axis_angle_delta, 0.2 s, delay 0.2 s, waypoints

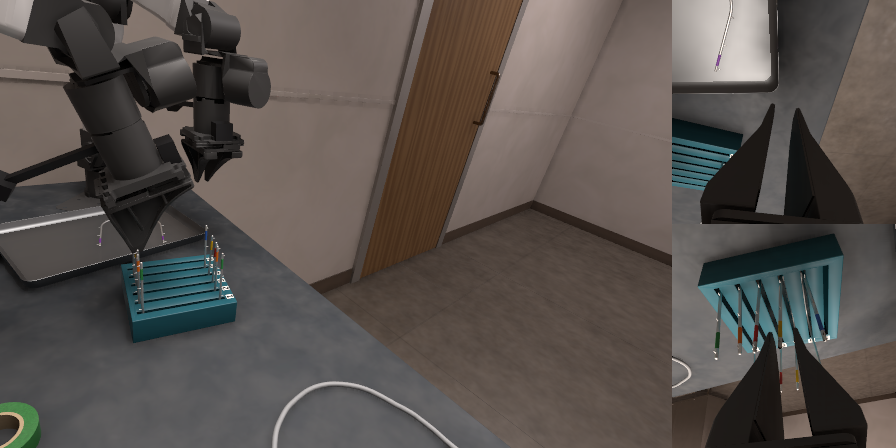R 298 -14 954, 31 22 -93, -58 82 0, 15. L 292 227 966, 7 -3 -100, 73 69 3, 16. Camera 536 -435 1231, 2 91 -42, 98 7 20

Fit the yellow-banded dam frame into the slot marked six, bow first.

right position: -0.1 0.0 -0.1; rotation: -0.04 0.55 -0.84 0.4; gripper: 0.9
left position: 0.0 0.0 0.0; rotation: -0.15 0.24 -0.96 0.7; gripper: 1.5
